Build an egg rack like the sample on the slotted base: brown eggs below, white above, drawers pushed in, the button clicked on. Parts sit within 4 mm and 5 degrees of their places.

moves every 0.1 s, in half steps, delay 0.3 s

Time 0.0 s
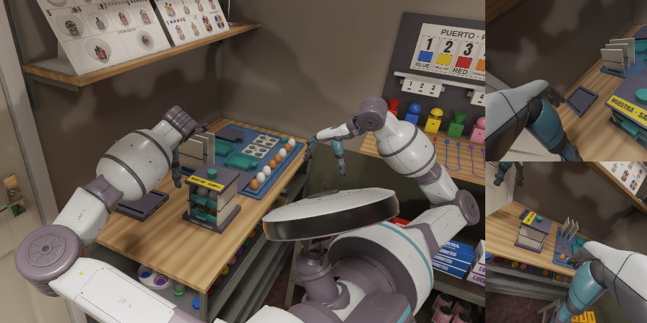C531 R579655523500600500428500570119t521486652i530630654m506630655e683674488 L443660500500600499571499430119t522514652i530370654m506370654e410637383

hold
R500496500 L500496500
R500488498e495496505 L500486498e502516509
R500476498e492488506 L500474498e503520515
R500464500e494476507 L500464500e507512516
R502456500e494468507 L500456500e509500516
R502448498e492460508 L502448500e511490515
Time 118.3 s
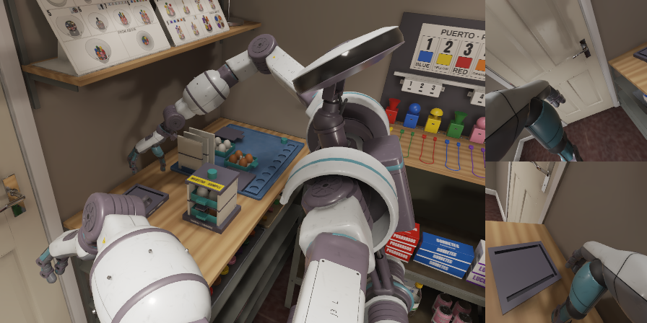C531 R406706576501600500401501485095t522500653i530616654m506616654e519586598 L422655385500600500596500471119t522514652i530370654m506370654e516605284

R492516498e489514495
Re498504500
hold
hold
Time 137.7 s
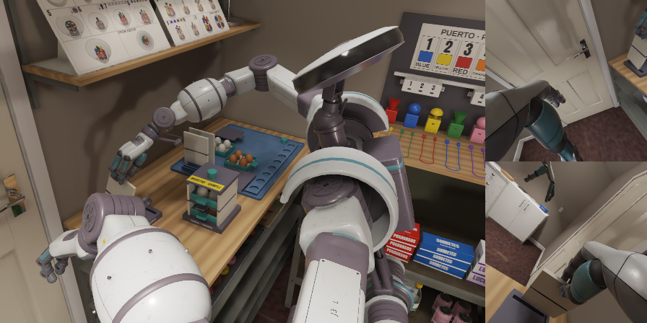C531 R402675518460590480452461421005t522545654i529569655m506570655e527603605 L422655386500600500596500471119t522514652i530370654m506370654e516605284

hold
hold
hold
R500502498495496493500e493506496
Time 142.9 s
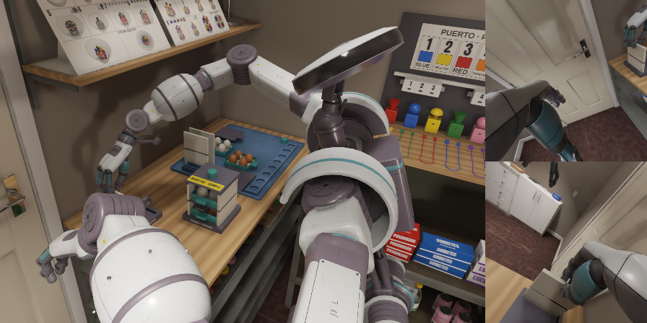C531 R395683508488599492448486416005t522545653i530569655m506570654e504590587 L422655386500600500596500471119t522514652i530370654m506370654e516605284

R500500498
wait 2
R500502500500498498500t502513496i500490496m500497499
Rt500503499i500498499m500499500
R500500500500500500500t500499500i500501500m500501500
hold
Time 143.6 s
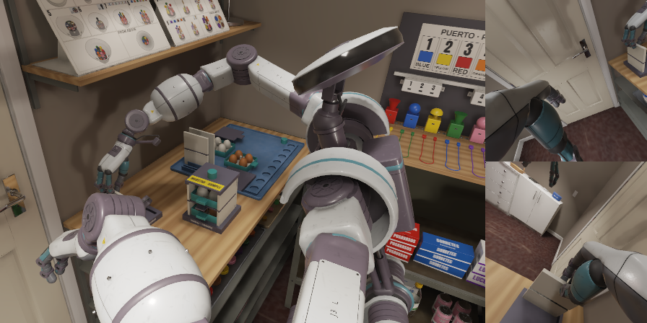C531 R395683508488599492448487416005t522545653i530569655m505570655e504590586 L422655386500600500596500471119t522514652i530370654m506370654e516605284

Rt500499500m500501500
Ri500501500m500501500
Rt500497500i500503500m500504500
Rt501493500i500511500m500507500
Rt500492499i500509499m500507499
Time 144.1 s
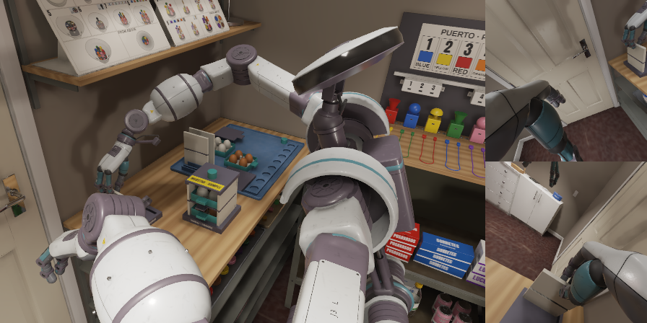C531 R395683508488599492448487416009t521542654i530571655m505572655e504590586 L422655386500600500596500471119t522514652i530370654m506370654e516605284

Rt500496500m500505500
Rt500499500i500501500
hold
R500494500i500499500
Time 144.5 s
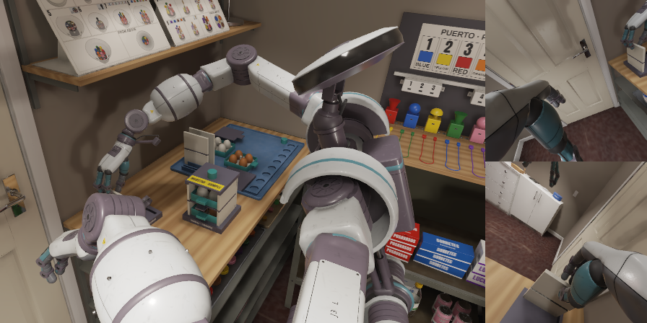C531 R395683508488599492448487416024t521536653i530580655m505579654e504590586 L422655386500600500596500471119t522514652i530370654m506370654e516605284

R500476500e507490504
R500458500e506482501
R500456500e508480502
R500466498
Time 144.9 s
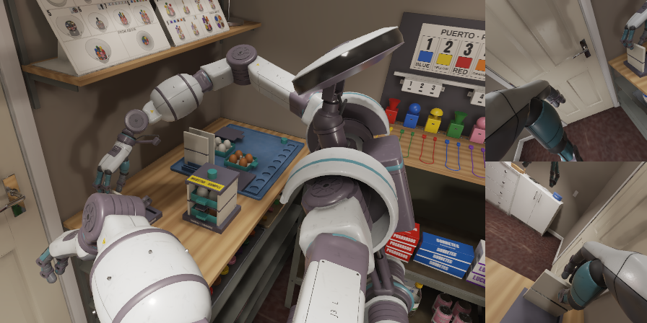C531 R395682508488599492448487416024t522536653i530580655m505580655e504589587 L422655386500600500596500471119t522514652i530370654m506370654e516605284

hold
hold
R498502502
hold
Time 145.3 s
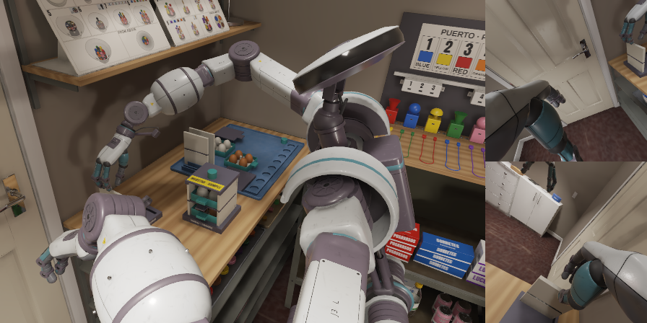C531 R395674508488599492448487415024t522536653i530580655m505580655e505586587 L422655386500600500596500471119t522514652i530370654m506370654e516605284

R500498500
R500498498498500500500
R499496494496500501500
R496494489493502505500e505504505
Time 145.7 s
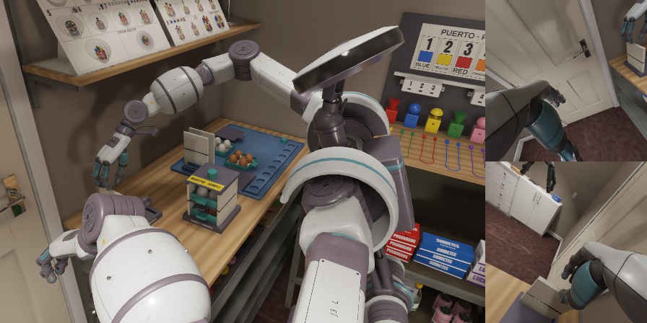C531 R395674508488599492448487416024t522536653i530580655m505580655e505586587 L422655386500600500596500471119t522514652i530370654m506370654e516605284

R495492485488502508500e503506505
R494488482484504509500e508510510
R490484481479506510500e509516512
R488480481479508512500e511520515
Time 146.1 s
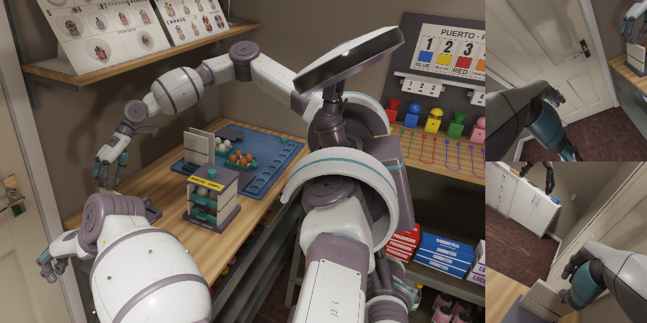C531 R394673506486598488448483416024t522536653i530580655m505580655e506587588 L422655386500600500596500471119t522514652i530370654m506370654e516605284

R484476482477512513500e516520518
R483478486476516515500e516530520
R478474497476518515500e518528520
R478480505477522513500e518532520
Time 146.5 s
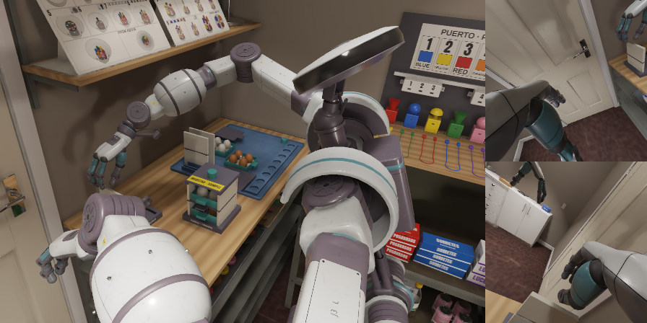C531 R391669501477594474445465424024t522536653i530580655m505580655e508590590 L422655386500600500596500471119t522514652i530370654m506370654e516605284

R476482515478526514500e523534524
R478490526481532510500e525534524
R482498535485534505500
R486506544489536502500
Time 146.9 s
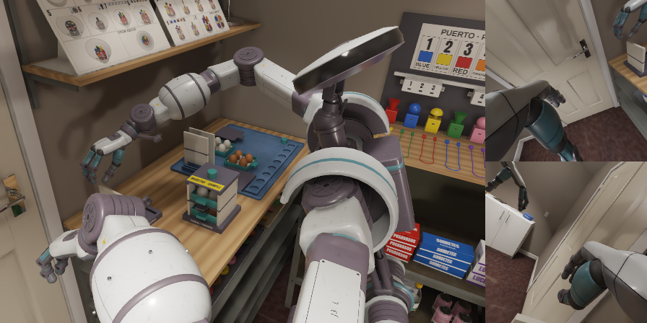C531 R386663502463586464439449440024t522536653i530580655m505580655e512595594 L422655386500600500596500471119t522514652i530370654m506370654e516605284

R494520552492536498500e531536525
R501530558495534493500e533538526
R513542558499532485500e532538524
R522546556502532480500e532530522
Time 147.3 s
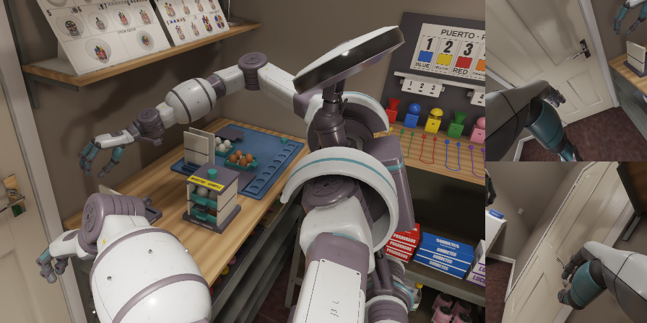C531 R383664509454583467428444459024t522536653i530580655m505580655e517601599 L422655386500600500596500471119t522514652i530370654m506370654e516605284

R533552555505528477500e531524519
R537538555508526475500e529516517
R536516557510524474500e529504517
R538494560514522474500e527494514
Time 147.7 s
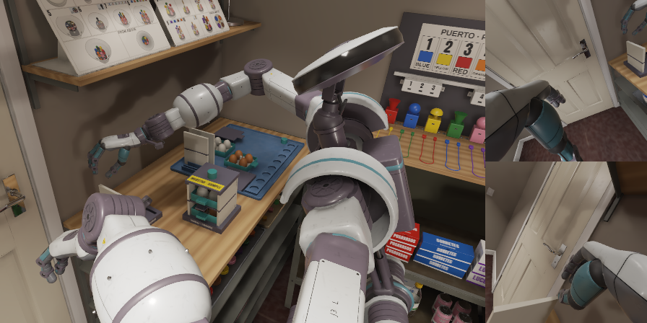C531 R386673522458588477415453478024t522536653i530580655m505580655e523607603 L422654386500600500596500471119t522514652i530370654m506370654e516605284

R543488553514516473500e527490514
R548484544514512474500e524488512
R550488534512506474500e522490511
R549486528510504476500e519490508
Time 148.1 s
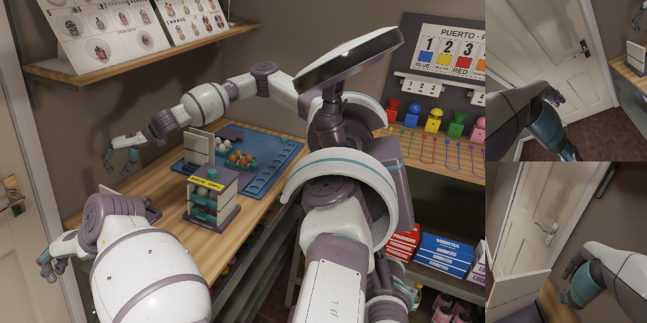C531 R395676535472595490405471490024t522536653i530580655m505580655e530608607 L422655386500600500596500471119t522514652i530370654m506370654e516605284

R545488520507502477500e517492508
R538488515504500480500e511492505
R531492509504498484500e509494504
R521492505503498488500e507494504
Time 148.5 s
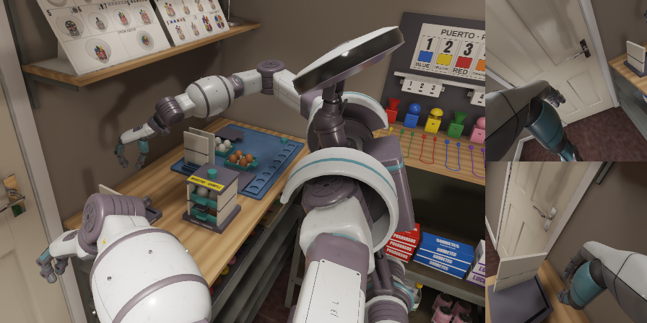C531 R406674542489599498401489493024t522536653i530580655m505580655e534606609 L422655386500600500596500471119t522514652i530370654m506370654e516605284

R512496503
R504498501
hold
hold
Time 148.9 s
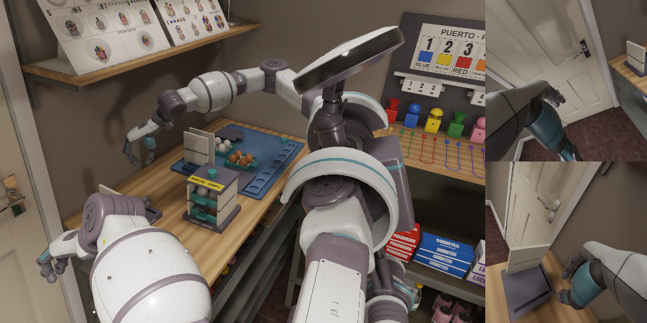C531 R413673544499600500400499491024t522536653i530580655m505580655e536606609 L422655386500600500596500471119t522514652i530370654m506370654e516605284

hold
hold
Re498474498
Re497454495
Re495444493
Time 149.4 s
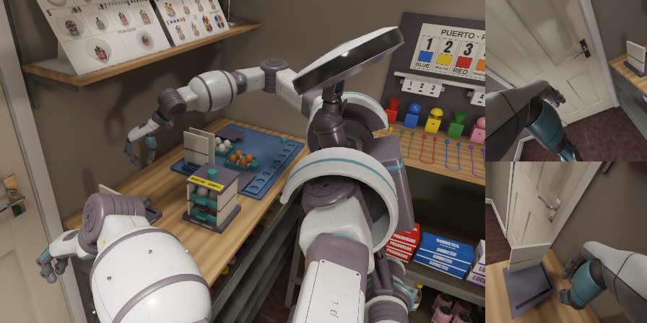C531 R413673544499600500400499492024t522536653i530580655m505580655e536605609 L422655386500600500596500471119t522514652i530370654m506370654e516605284

Re492448490
Re492442488
Re491440486
Re489442483
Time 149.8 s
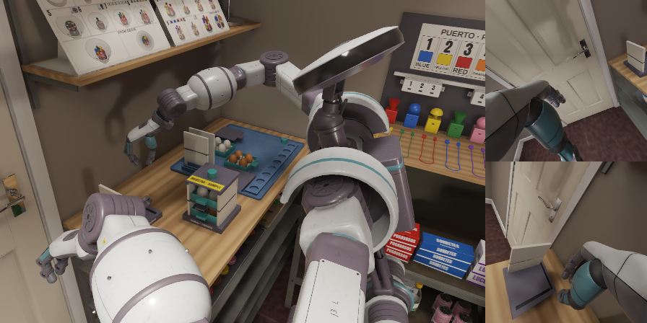C531 R413673544499600500400499492024t522536653i530580655m505580655e535595608 L422655386500600500596500471119t522514652i530370654m506370654e516605284

Re490442481 Le502492500
Re490440479
Re489442477
Re488438473
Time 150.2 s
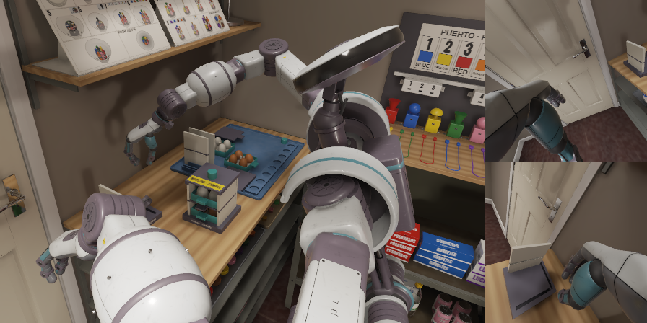C531 R413672544499600500400499492024t522536653i530580655m505580655e533583605 L422654386500600500596500471119t522514652i530370654m506370654e516604284

Re485434468
Re483438465
R500496502e484440463
Re488458473
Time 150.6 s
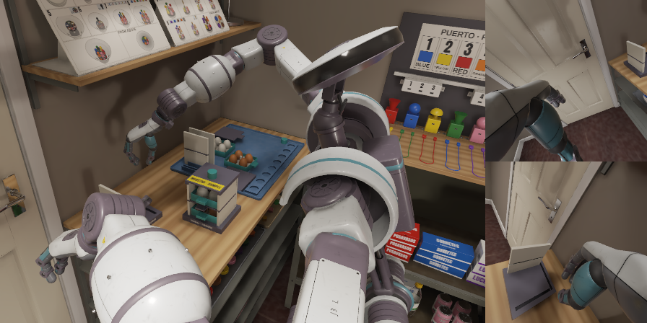C531 R413673544499600500400499492024t522536653i530580655m505580655e530571599 L422655386500600500596500471119t522514652i530370654m506370654e516605284

hold
hold
hold
hold
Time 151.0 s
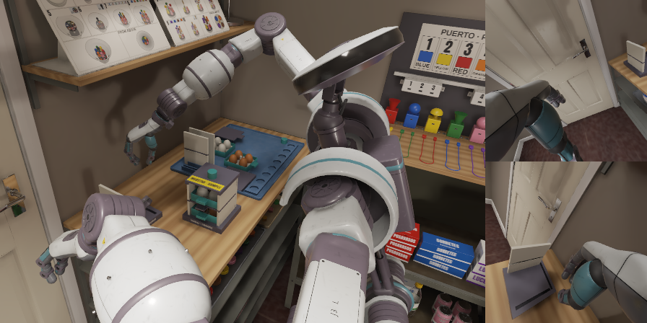C531 R413672544499600500400499492024t522536653i530580655m505580655e528562594 L422655385500600500596500471119t522514652i530370654m506370654e516605284

hold
R510500521500492500500t500502500i500499500m500499500e524516522
R523500544500484502500t500506499i500497499m501498499e550536544
R535500572499478504500t500501500i500499500m500499500e571548557
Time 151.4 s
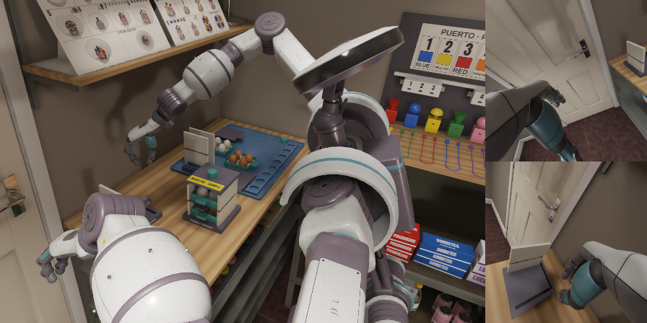C531 R413673544499600500400499492024t522536653i530580655m505580655e528562594 L422655386500600500596500471119t522514652i530370654m506370654e516605284

R543498583497472503500t500504499i500497499m500498499e581550557
R545500590498470502500t500499500i500500501m500499500e587564559
R543500590498470502500
R545500592498468502500
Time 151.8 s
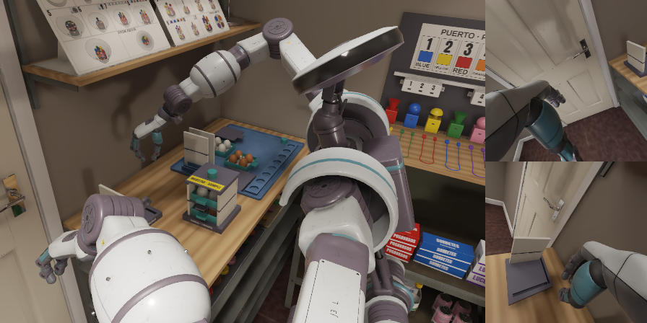C531 R419672556498600499403498477019t522539653i530578654m506579654e541570604 L422655386500600500596500471119t522514652i530370654m506370654e516605284

R544500594497468503500
R546500595497468503500
R546500595498468502500
R546500595496468501500
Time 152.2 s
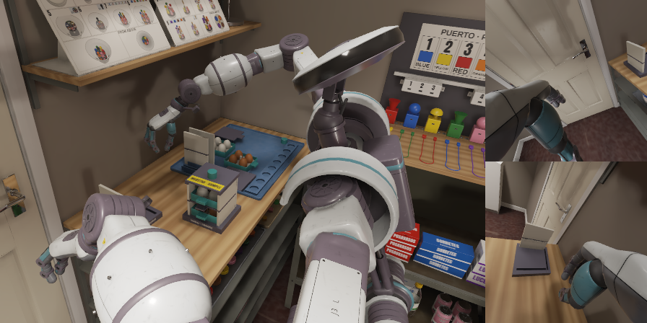C531 R428672575496600497411495455019t522538653i530578655m506578654e559586614 L422655386500600500596500471119t522514652i530370654m506370654e516604284

R546500595496468501500
R546500595498468502500
R546500595500466502500
R546500595498466500500
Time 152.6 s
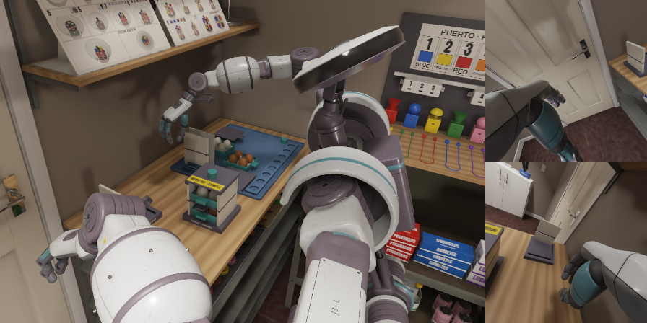C531 R438672595494600494424491436019t522538653i530578655m506578654e569597618 L422655386500600500596500471119t522514652i530370654m506370654e516605284

R545500592498468500500
R538502585498472500500
R535500573500474500500
R526500555500480498500
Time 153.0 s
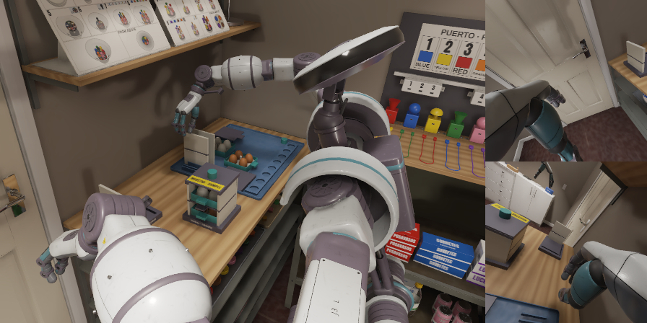C531 R448671614493599491441488420019t522538653i530578655m506578654e570600618 L422654386500600500596500471119t522514652i530370654m506370654e516605284

R518500537500486498500
R508500520
hold
R500500500
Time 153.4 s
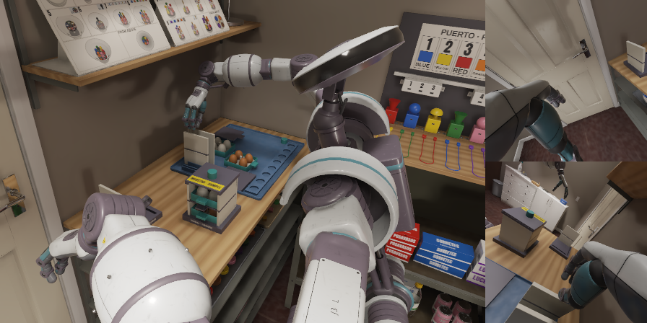C531 R454671626493599489454487412019t522538653i530578655m506578654e567602618 L422655386500600500596500471119t522514652i530370654m506370654e516605284

hold
R500502500
R500516498500498498500
R501532494
